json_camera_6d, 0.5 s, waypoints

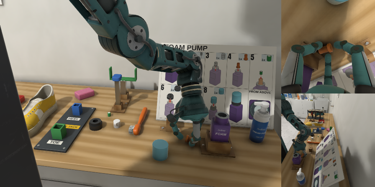R 158 143 758, 3 87 50, -18 -49 86, 34, tips 0 -25 152, 22 13 152, -22 13 152. Base. Camera 482, -1 -90 -44
{"arm": {"position": [0.158, 0.143, 0.758], "rotation": [-0.984, 0.113, -0.138, -0.176, -0.487, 0.855], "gripper": 0.034, "thumb": [0.000, -0.025, 0.152], "index": [0.022, 0.013, 0.152], "middle": [-0.022, 0.013, 0.152]}, "base": [0.000, 0.000, 0.000]}

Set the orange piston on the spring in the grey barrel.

{"arm": {"position": [0.158, 0.147, 0.760], "rotation": [-0.985, 0.111, -0.135, -0.172, -0.488, 0.856], "gripper": 0.029, "thumb": [0.000, -0.020, 0.152], "index": [0.018, 0.010, 0.152], "middle": [-0.017, 0.010, 0.152]}, "base": [0.000, 0.000, 0.000]}
